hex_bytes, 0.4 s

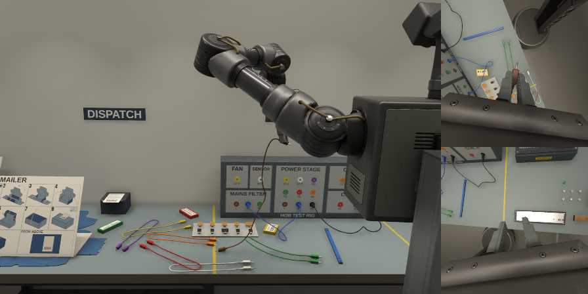R 930 273 1146, -17 91 39, 96 6 28, 30. L 222 225 1150, 22 97 -13, -57 2 -82, 11. Base. Camera 683, 0 22 98, 100 -2 0

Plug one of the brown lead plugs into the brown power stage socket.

800800800800800800BB292D7735DE88A7E944DFFF800800800
